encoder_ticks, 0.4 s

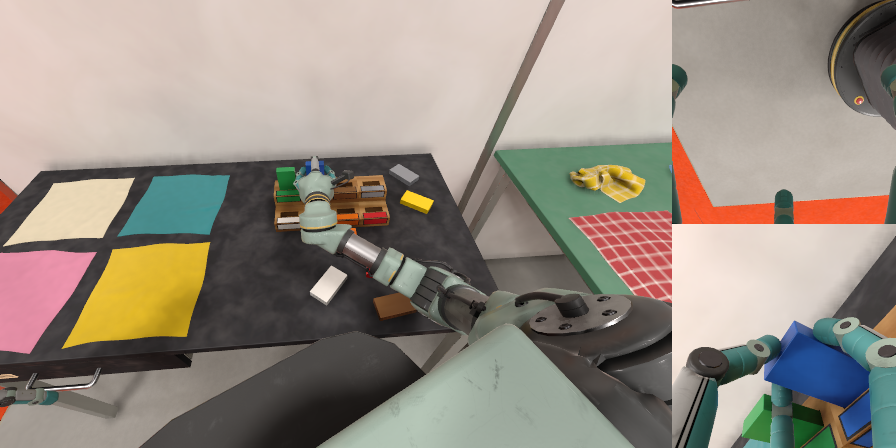R joints 28 22 -35 89 -26 -67 -87, 687 -293 953, 91 -40 -8, -8 4 -100, 37, tips 0 -11 147, 30 16 149, -31 16 149. L joints 95 74 -107 121 -123 94 -71, 378 380 951, 0 0 -100, 0 -100 0, 142, tips 0 82 147, 71 -41 147, -71 -41 147. Torso joints 417. Base. Head -28 49. Camera 94 -36 1449, 58 -32 -75, -48 -88 0
2366,2293,1654,3062,1753,1281,1055,37,0,-11,147,30,16,149,-31,16,149,3131,2892,831,3430,644,3119,1244,142,0,82,147,71,-41,147,-71,-41,147,417,0,0,2048,1724,2602

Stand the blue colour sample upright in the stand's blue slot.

2362,2290,1649,3044,1732,1292,1073,23,0,-9,147,19,13,147,-20,12,146,3131,2892,831,3430,644,3119,1244,142,0,82,147,71,-41,147,-71,-41,147,417,0,0,2048,1725,2602
